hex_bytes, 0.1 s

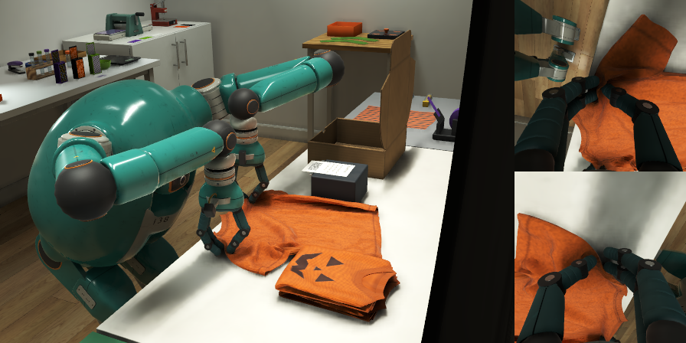R -87 603 1079, 0 100 0, -98 0 20, 9, tips 0 -14 145, 12 13 146, -12 13 146. L -43 603 1316, 0 100 1, 98 0 -20, 3, tips 0 11 145, 12 -9 146, -12 -10 146. Base. Camera 1408, -1 38 93, 100 3 0

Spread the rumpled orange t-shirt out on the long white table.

7FD811800800800800D4880080080080080E7FE8008008008007EB7FB800800800DDB800800800800800800800800800800800800
